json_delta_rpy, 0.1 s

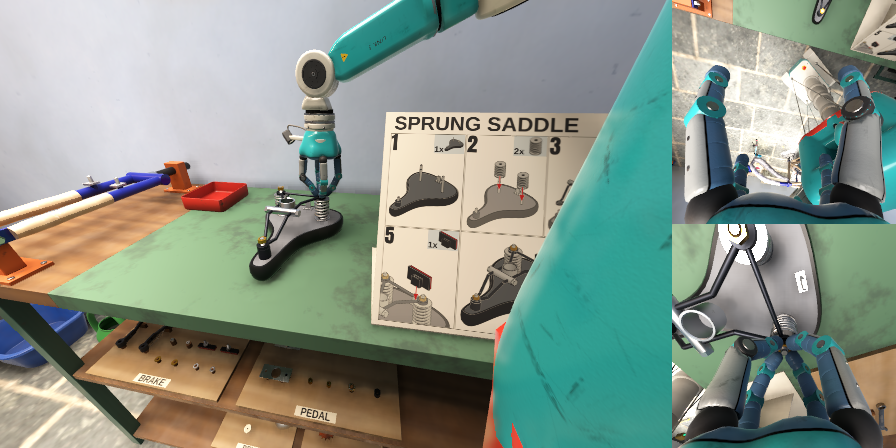R 474 -402 104, 0 1 -100, -60 -80 -1, 9, tips 0 -11 123, 12 0 122, 0 12 123, -11 0 122. L 420 -9 525, 0 0 -100, 0 -100 0, 126, tips 0 73 123, 73 0 123, 0 -73 123, -73 0 123. Base. Head -49 29. Camera 136 -68 278, 58 -66 -48, -75 -66 0

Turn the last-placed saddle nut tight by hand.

{"right": {"rotation": {"roll": 0.0, "pitch": 0.3, "yaw": -12.5}, "grip": 0.00}}
